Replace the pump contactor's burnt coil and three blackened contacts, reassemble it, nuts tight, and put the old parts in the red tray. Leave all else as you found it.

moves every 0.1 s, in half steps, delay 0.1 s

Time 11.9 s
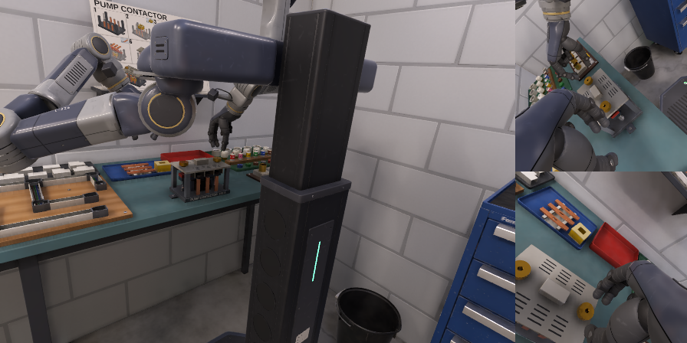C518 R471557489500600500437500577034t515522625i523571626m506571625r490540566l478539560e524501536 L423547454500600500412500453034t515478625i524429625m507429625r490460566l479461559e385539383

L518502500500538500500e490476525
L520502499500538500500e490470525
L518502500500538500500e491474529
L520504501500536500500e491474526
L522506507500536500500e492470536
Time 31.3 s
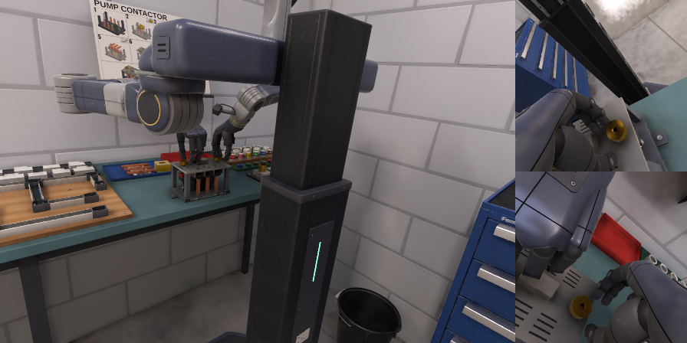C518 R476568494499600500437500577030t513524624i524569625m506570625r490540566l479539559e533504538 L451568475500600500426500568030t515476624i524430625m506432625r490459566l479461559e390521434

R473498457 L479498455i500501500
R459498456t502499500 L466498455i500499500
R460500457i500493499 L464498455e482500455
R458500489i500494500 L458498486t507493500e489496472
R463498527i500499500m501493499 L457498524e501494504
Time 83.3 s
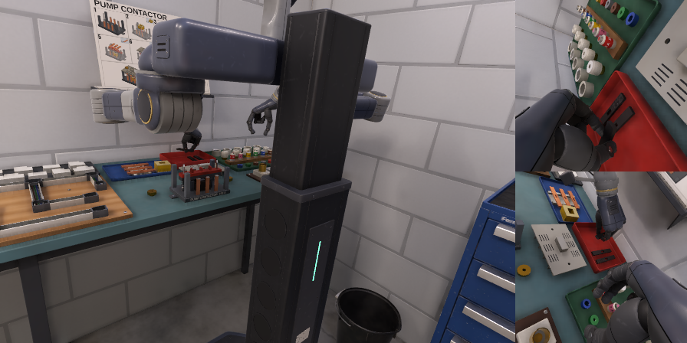C518 R505553542500600500404500527036t515521624i524572625m507573626r490540566l478539560e600515505 L431581556473591532423500436002t519465624i516440625m506455562r490457556l478458551e402528450

L500514494509500508500
L502532493517502514500
L503548492517502514500
L500552494514502509500
L502540496507502505500e503516500
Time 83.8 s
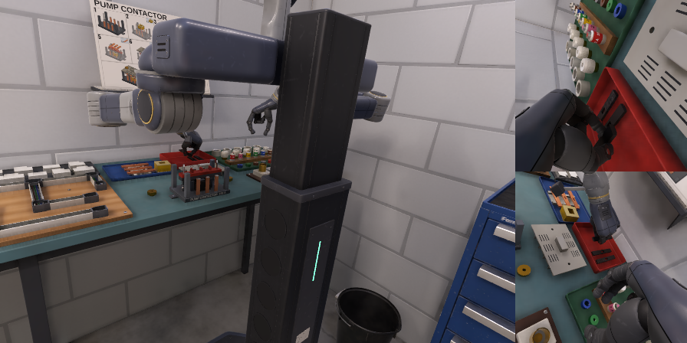C518 R505553542500600500404500527036t515521624i524572625m507573626r490540566l478539560e600515505 L431589555466584541423500436002t515465624i516440625m506455562r490457556l478458551e400533447

L500522497e503508500
L500508497501500502500
hold
Lt504475489
hold
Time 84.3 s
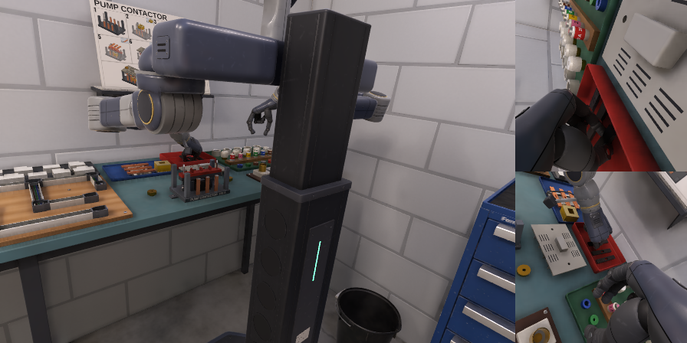C518 R505553542500600500404500527036t515521624i524572625m507573626r490540566l478539560e600515505 L431594555464583543423500437002t515465624i516440625m506455562r490457556l478458551e401534448

Lt503481493i504520492
Lt500493498i501507498
Lt499501500i499499500
Lt500502500i499498500
Lt500503500i499497500
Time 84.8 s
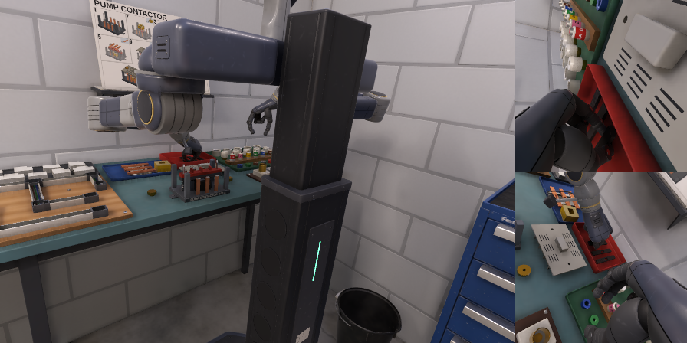C518 R505553542500600500404500527036t515521624i524572625m507573626r490540566l478539560e600515505 L431594555465583543423500437005t515467624i516439625m506455562r490457556l478458551e400534447

Li499497500
Li499497500
Li499497500
L500494497
L500476497i500499500
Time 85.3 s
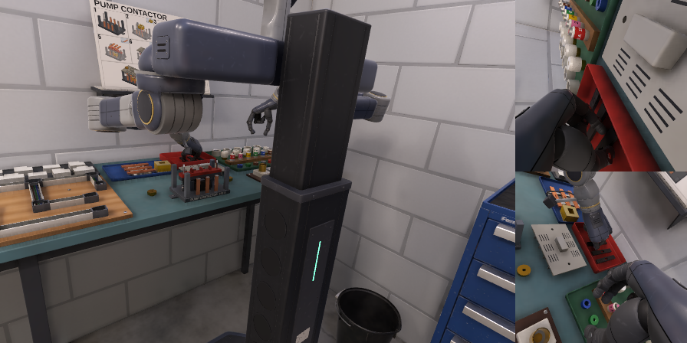C518 R505553542500600500404500527036t515521624i524572625m507573626r490540566l478539560e600515505 L431594555465583543423500437009t515469624i515436625m506455562r490457556l478458551e401534448

L500454497t500502500i500501500m500501504r500501504l500502502
L499426496i500501500l501503503e490460498
L495408488500496497500t500506500i500496500m500501508r500502507l501502505e484446490
L487416464499486493500t500514500i500487500m500500505e471446470
L476436436499474490500t501520500i500481500m500500503r500499503l500500503e461456449
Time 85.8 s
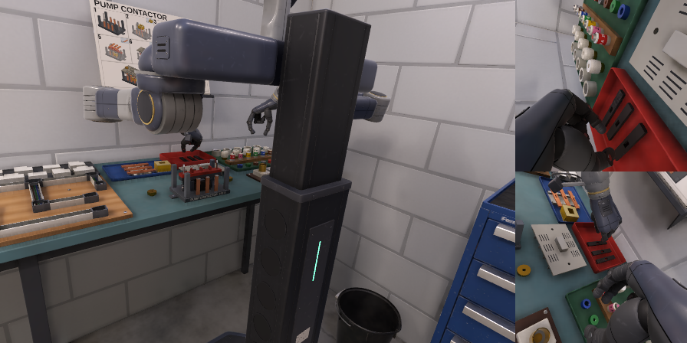C518 R505553542500600500404500527036t515521624i524572625m507573626r490540566l478539560e600515505 L431579554465583543423501436012t515472624i515434625m506456567r490459560l479461554e398526446

L469460421499468487500m500500502r500500502e458470439
L468476414498466486500t500509500m500500504r500500502l500500502e462480435
L467484413497466484500i500498500r500501503e465484429
R498498494t500499500 L468482414498464483500r500501501l500500502e470488428
R485502476500506500500 L468482414497464484500r500501501
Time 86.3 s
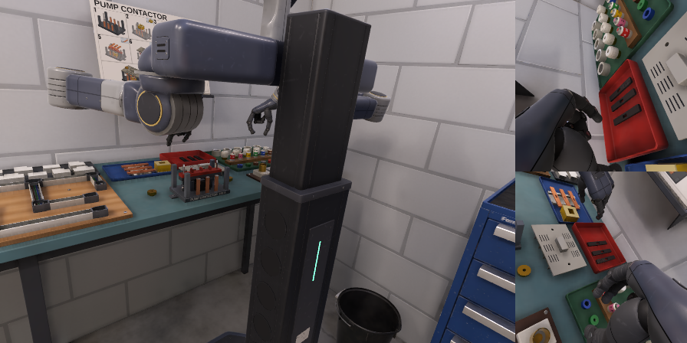C518 R505553542500600500404500527036t515521624i524572625m507573626r490540566l478539560e600516506 L422569531465588530448508415041t515492624i515415625m506456574r490459566l478461558e385517425

R468504454500512500500e492468507 L468482414498464486500
R451508434500518500500 L467484413498464486500
R442512424500522500500 L467482413498466486500
R439514418500522500500e457460545 L467484413497466484500
R439512418500522500500e437474565 L468484414497466484500
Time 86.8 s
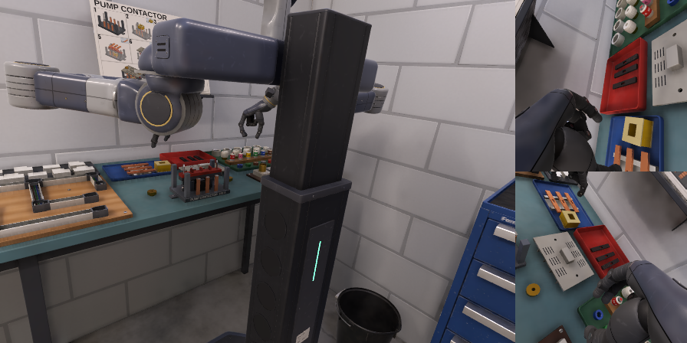C518 R494555527500600500408500540037t515521624i524572625m507573626r490540566l478539560e594505512 L413564508469593518480512403041t515492624i515415625m506456574r490460566l478461559e381516404

R441512419500524500500e412496584 L468484414497464484500
R441512419498524501500e383518597 L466482415498464486500
R439512421498524501500e347532598 L466484415498466486500
R439510421500524500500e321514584 L467484413497466484500
R439512418500524500500e302488553 L467482413497466484500
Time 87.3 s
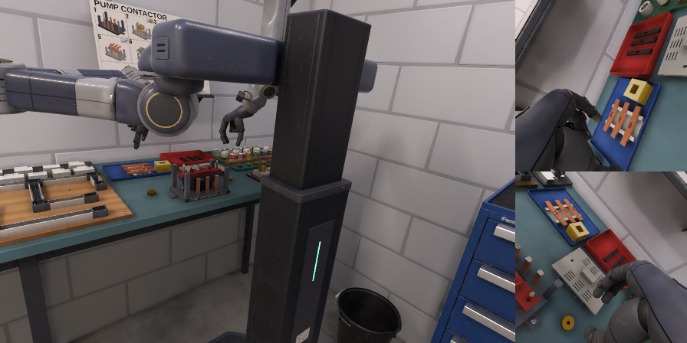C518 R479559508500600500418500557037t515521624i524572625m507573626r490540566l478539560e570507532 L405560486478597509511512401041t515492624i515415625m506456574r490460566l478461559e382515386

R439512418500524500500e299468518 L467482413498466486500
R439512418500524500500 L467484413498466486500
R445514421500522500500 L467484413498466486500
R459522438500516500500 L468482414498464486500e545496424
R473526460500510500500 L470482417498466486500e549496428
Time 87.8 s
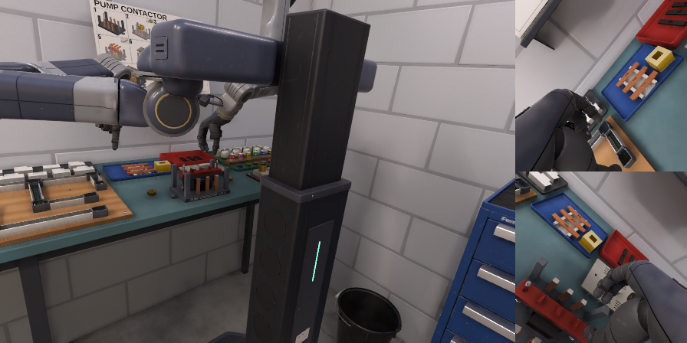C518 R460563485500600500433500575037t515521624i524572625m507573626r490540566l478539560e511503533 L394555460492600502547506412041t515492624i515415625m506456574r490460566l478461559e393515357

R489516481 L478486432497472487500e542496442
L484490451498480491500
R503500500498500501500 L491492474499488496500
L498496491
hold
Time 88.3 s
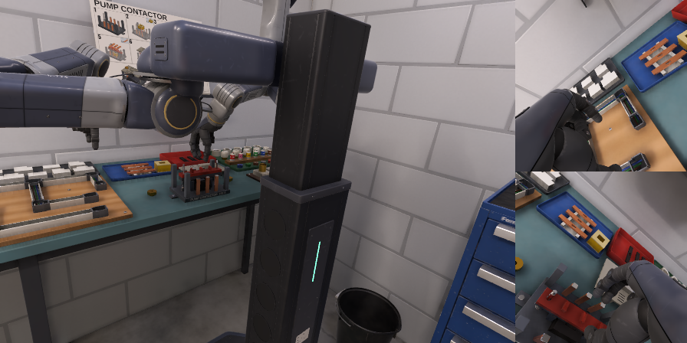C518 R458566482500600500436500577037t515521624i524572625m507573626r490540566l478539560e506504531 L389553446500600500564500423041t515492624i515415625m506456574r490460566l478461559e401515348

hold
hold
hold
R506498500 L506500500
L505500503
hold
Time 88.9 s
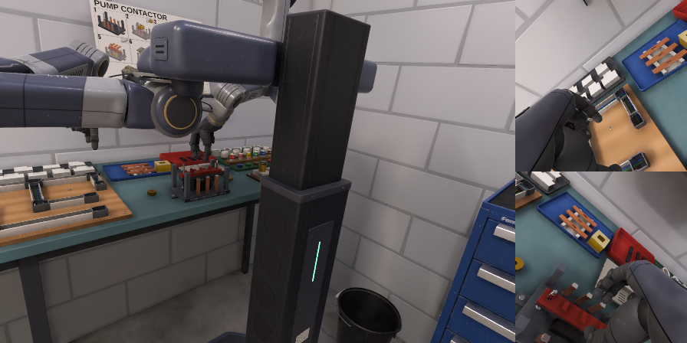C518 R458566482500600500436500577037t515521624i524572625m507573626r490540566l478539560e506504532 L389553446500600500564500423041t515492624i515415625m506456574r490460566l478461559e401515348

hold
hold
R503516500
R503534500500502500500
R503542500e490518501
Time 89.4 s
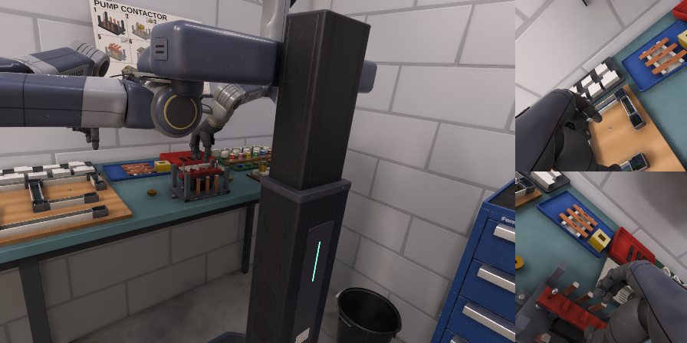C518 R458570482500600500436500577037t515521624i524572625m507573626r490540566l478539560e506506532 L389553446500600500564500423041t515492624i515415625m506456574r490460566l478461559e400515348

R503540500e490514498
R504538499
R504534499
R502520499
hold
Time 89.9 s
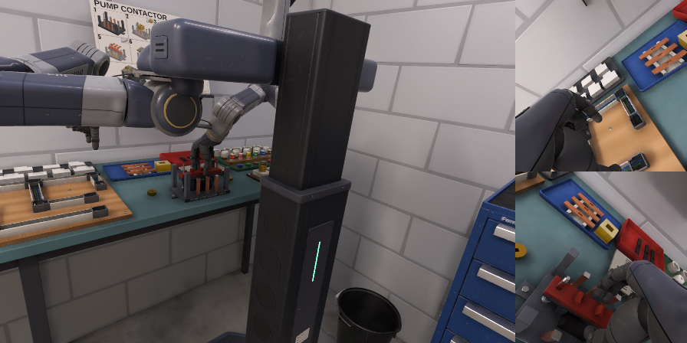C518 R458579482500600500436500577037t515521624i524572625m507573626r490540566l478539560e503511531 L389553446500600500564500423041t515492624i515415625m506456574r490460566l478461559e400515348

hold
Rt500504500i500496500m500495499
Rt500505500i500495500m500494499
Rt500505500m500494500
Rt500504500i500495500m500495500
Rt500504500i500495500m500495500
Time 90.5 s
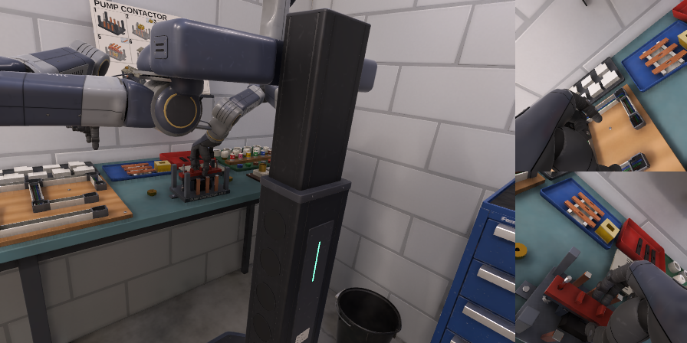C518 R458579482500600500436500577026t515526624i524568625m507567625r490540566l478539560e503511531 L389553446500600500564500423041t515492624i515415625m506456574r490460566l478461559e400515348

Rt500504500i500495500m500495500
Rt500503499i499499499m499498499
R504500499t501510497i499496498m499495497r500500498l501501498
Rt502518494i499493497m499492496r500500497
Rt502520494i499491498m500490496l501500497
Rt502518495r500500497l501500497 L504498499
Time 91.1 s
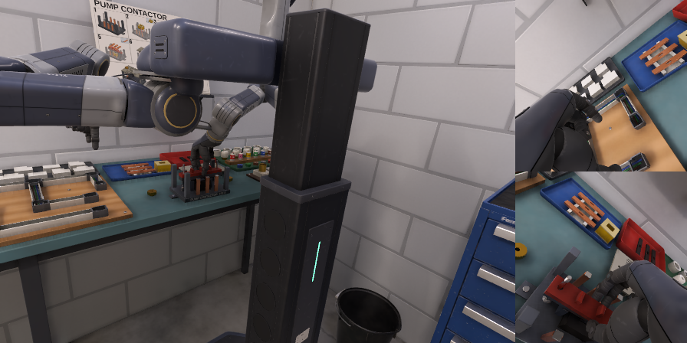C518 R458579482500600500436500577021t515528624i524565625m506565625r490541565l479539558e503511531 L389553446500600500564500423041t515492624i515415625m506456574r490460566l478461559e400515348

R503498500r500500497
Ri498491497r500500497l500500498
Rr500500497l500500498
hold
R503496500t501518494r500501497l500501498
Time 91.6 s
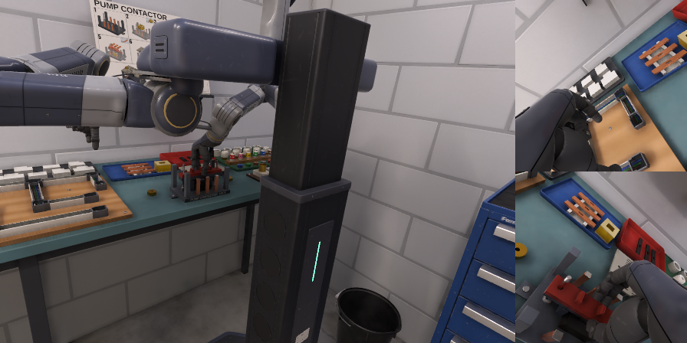C518 R458579482500600500436500577021t515529624i523564625m507565625r490540560l479539554e503511531 L389553446500600500564500423041t515492624i515415625m506456574r490460566l478461559e400515348

R503482500
R503466500
R504458499r500501498l500501498e510476502
R504458499e507472496
R503458500
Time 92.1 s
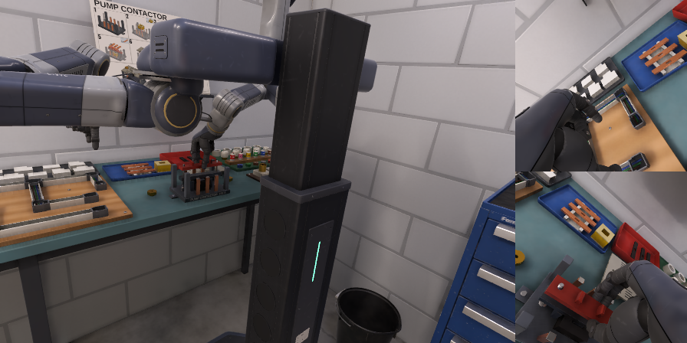C518 R458572482500600500436500577020t515529624i523565625m507565625r490542557l478541552e505508532 L389553446500600500564500423041t515492624i515415625m506456574r490460566l478461559e400515348

R502460506m499490496r500501499
R500474534
R497490566
R492506589e593502531
R491516600
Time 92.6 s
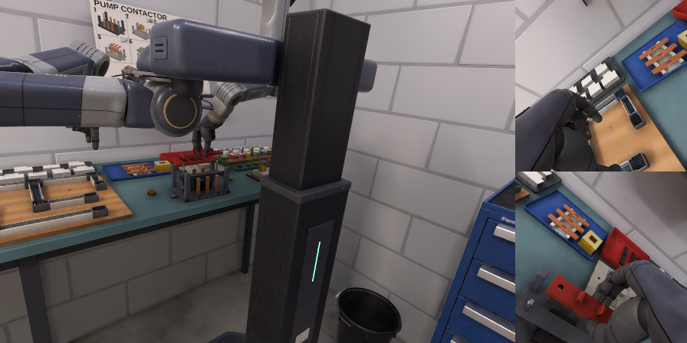C518 R457565492500600500436501577020t515529624i523565625m506565625r490542556l478541551e515504535 L389553446500600500564500423041t515492624i515415625m506456574r490460566l478461559e400515348

R491520603
R493520602e579516511
R493522602e565514505
R493524596e552516502
R493532572
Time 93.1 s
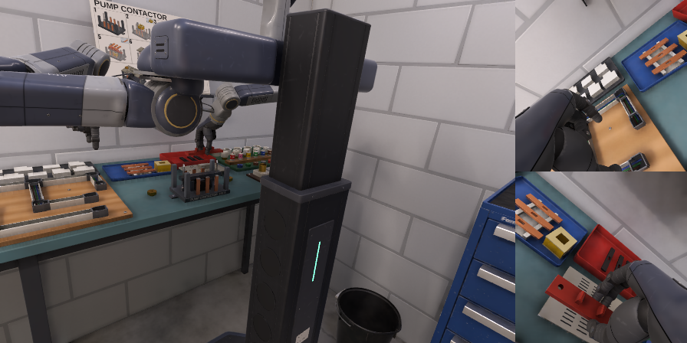C518 R454572522501600500436501577020t515529624i523565625m506565625r490542556l478541551e540509539 L390553446500600500564500423041t515492624i515415625m506456574r490460566l478461559e400515348

R498536544
R500524518
hold
hold
hold
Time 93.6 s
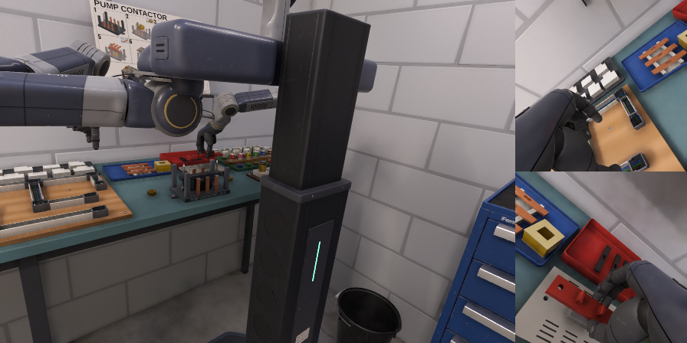C518 R454578528500600500436500577020t515529624i523565625m506565625r490542556l478541551e542512539 L390553446500600500564500423041t515492624i515415625m506456574r490460566l478461559e400515348

hold
Rt500518495i500491498l500501500
R500498500
hold
hold
R502498499
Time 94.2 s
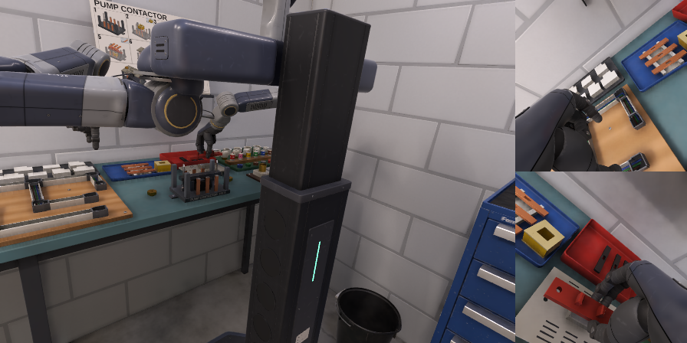C518 R453577529500600500436500577020t513528624i524564625m506565625r490543556l478542551e542512539 L390553446500600500564500423041t515492624i515415625m506456574r490460566l478461559e400515348

hold
R502502499501502502500
R500522497500504503500
R498542494500508503500e484526503
R499536496500506503500t503518494e489520502
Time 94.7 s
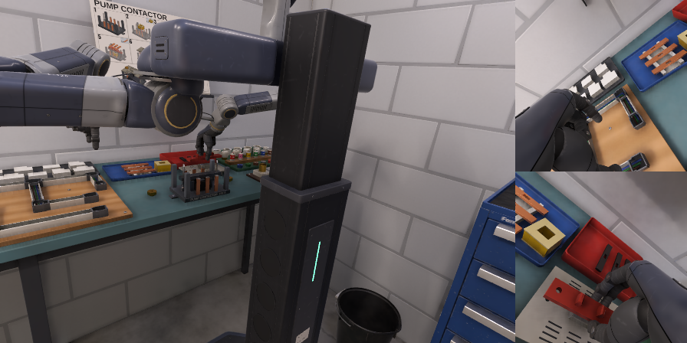C518 R453582528499600500439499579020t513528624i524564625m506565625r490543556l478542551e540515540 L390553446500600500564500423041t515492624i515415625m506456574r490460566l478461559e400515348

R502518499
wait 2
R502498499
hold
Rt502514496i499494498m499493497
Rt501505499i500498499m500497499
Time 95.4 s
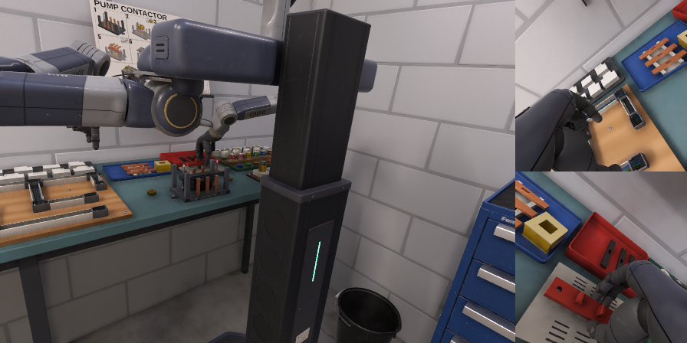C518 R453585528498600500440499580020t514528624i524564625m506565625r490543556l478542551e540517540 L390553446500600500564500423041t515492624i515415625m506456574r490460566l478461559e400515348

Rt500499500i500501500m500501500
Rt500498500i500502500m500502500
Rt500497500i500503500m500503500
Rt500496500i500504500m500504500
Rt500495500i500506500m500506500r500500503l501498503
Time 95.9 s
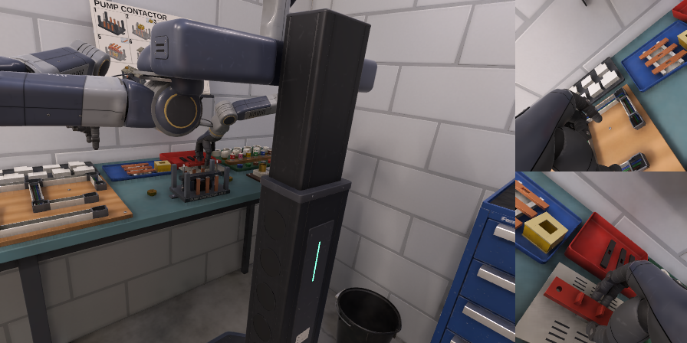C518 R453585528498600500440499580027t514525624i524567625m506567625r490543556l478542551e540517540 L390553446500600500564500423041t515492624i515415625m506456574r490460566l478461559e400515348

Rr500499504l501497505
Rr500498507l500499503
Rr500499504l500499505
R503498500t501500500i499501500r500500504
R503486500r500500502l501499504
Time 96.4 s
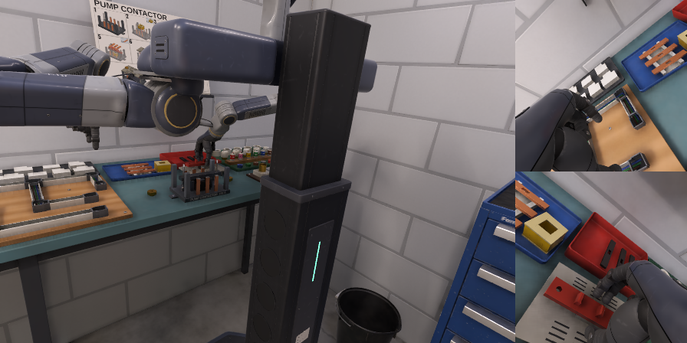C518 R453585528498600500440499580036t514521624i524572625m506573625r490541562l478539557e540517540 L390553446500600500564500423041t515492624i515415625m506456574r490460566l478461559e400515348

R502470496r500500502
R504446478r500500502
R508428454t500502500i500498500m500498500r500499502e486460496
R511440424500498500500t500504500r500499501e469460495
R513464402t500501500e448474495
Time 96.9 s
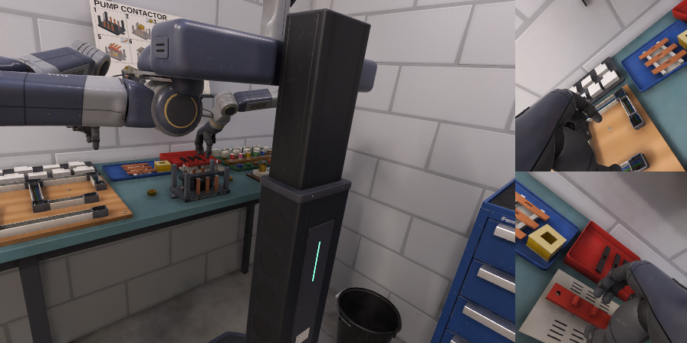C518 R453574523498600500440499580036t515521624i523573625m506572625r490541566l479539559e539511539 L390553446500600500564500423041t515492624i515415625m506456574r490460566l478461559e400515348

R513476393500498497500t500505499i500498499m500497499r500500499e427484492
R513478393500496497500t500499500i500499500m500499500r499500500e416486486
R513480390m500501500e408484479
R515482395i500501501e401490472
R513498417499498498500m500501500e418500473
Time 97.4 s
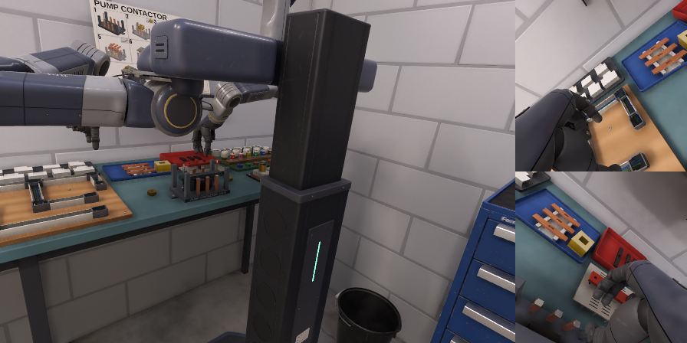C518 R457566492499600500438499578032t515524624i523570625m506570625r490540566l479539559e514505535 L390553446500600500564500423041t515492624i515415625m506456574r490460566l478461559e400515348

R510514444e441508477
R505514472e468508488
Re492504497
R503500500
hold
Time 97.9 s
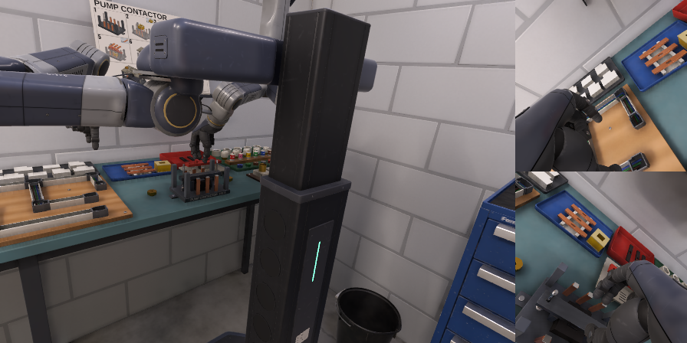C518 R458567482500600500437500578033t515523624i523571626m506571625r490540566l479539559e505506532 L390553446500600500564500423041t515492624i515415625m506456574r490460566l478461559e400515348

R503502500
R503518500
R503536500500498500500
R506544500
R506542500e494516500
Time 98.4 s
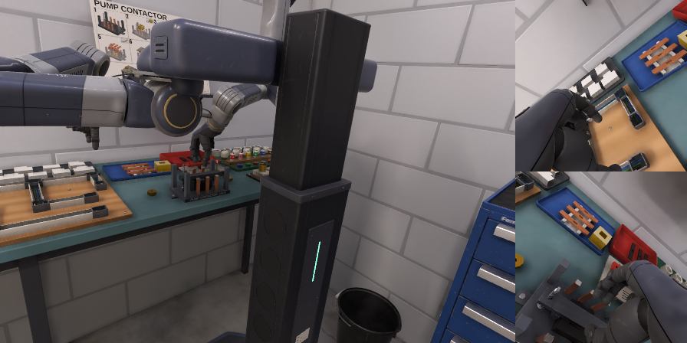C518 R458573482500600500436500577033t515523624i523571626m506571625r490540566l479539559e505509532 L389553446500600500564500423041t515492624i515415625m506456574r490460566l478461559e400515348

R504534499
R503526500
R503522500
R503520500
R503512500
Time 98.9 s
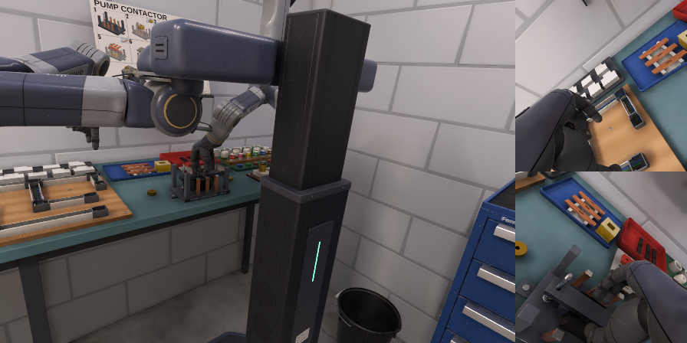C518 R458581482500600500436500577033t515523624i523571626m506571625r490540566l479539559e504512532 L390553446500600500564500423041t515492624i515415625m506456574r490460566l478461559e400515348

hold
hold
Rt500503501i500495500m500498501
Rt500504501i500494500m500497501
Ri500494500m500496501
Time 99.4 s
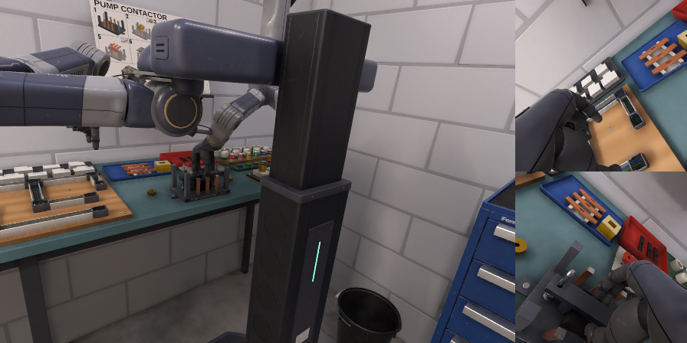C518 R458582482500600500437500577027t515525625i523567626m506568625r490540566l479539559e503513532 L390553446500600500564500423041t515492624i515415625m506456574r490460566l478461559e400515348

Rt500506500i500494500m501495500
Rt500506500i500494500m501495500
Rt500503500i500499500m500494500
Rt501510497i499494498m499496498r500500499
Rt502520493i499490496m499492495r501500497l500500498
Rt503527490i498486495m499488494l501500497
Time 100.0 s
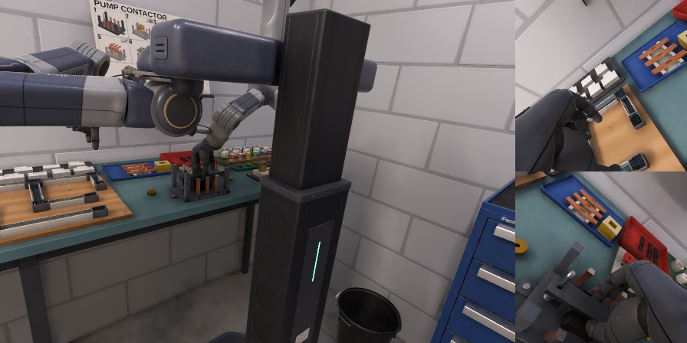C518 R458582482500600500436500577019t515529625i524563626m506564625r490540565l479539559e503513532 L389553446500600500564500423041t515492624i515415625m506456574r490460566l478461559e400515348

Rt502526490r500500497
Ri498486496m500487495r500500497l501501497
Rr500500497
Ri498485495r500500497l500500498
Rr500500497l500500498
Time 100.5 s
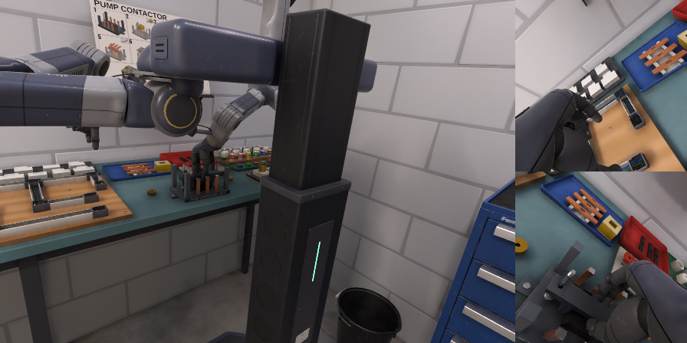C518 R458582482500600500436500577018t515530624i524563626m507563625r490540560l479540555e503513532 L390553446500600500564500423041t515492624i515415625m506456574r490460566l478461559e400515348

R502490499503500500500
R502482499504500502500r500501498l500501498
R502468499
R503458500e510472502
R503450500r499501499l500501499e511466501
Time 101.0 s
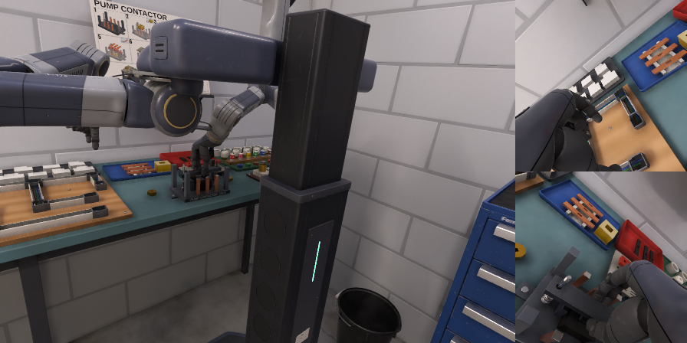C518 R458578482499600502436498577018t515530624i524563626m507563625r491541558l479540552e503512531 L389553446500600500564500423041t515492624i515415625m506456574r490460566l478461559e400515348

R502450499
R502452499
R503458500t503525491r500501499l500501499
R503474500
hold
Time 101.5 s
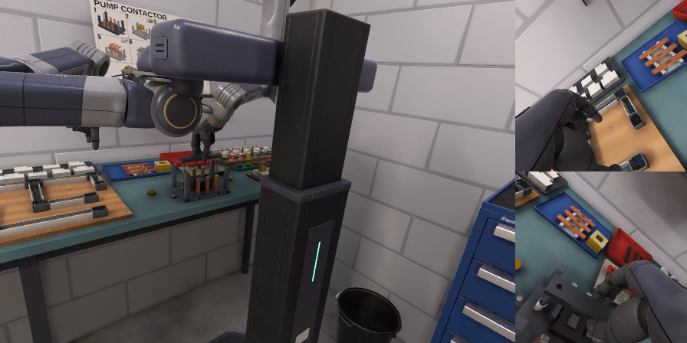C518 R458566482499600502436498577018t515530624i524563626m507563625r490542556l478542551e506505531 L390553446500600500564500423041t515492624i515415625m506456574r490460566l478461559e400515348

hold
hold
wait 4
R519486518500494500500
R533476538500488500500e586486532 L507500502
R548476559498484501500e633492538 L532502515
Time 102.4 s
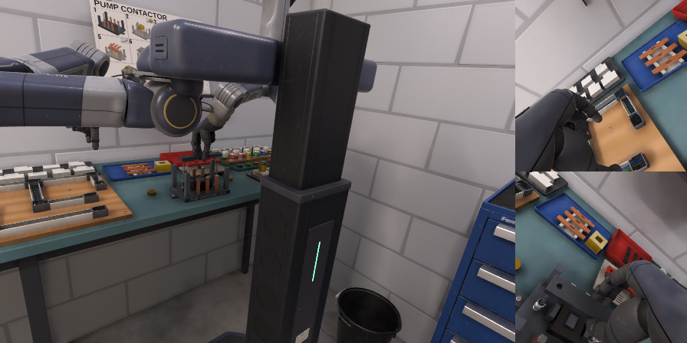C518 R460564485500600502434498575018t516530624i524563626m507563625r490542556l478542551e514503535 L389553446500600500564500423041t515492624i515415625m506456574r490460566l478461559e400515348

R560480572498480501500e676506532 L559506528
R564484577498478501500e699520513 L579508543
R564484577500476500500e703532483 L593512549
R562484578500476500500e696542454 L597512551
R562484578500478500500e678548433 L597512551e437494647
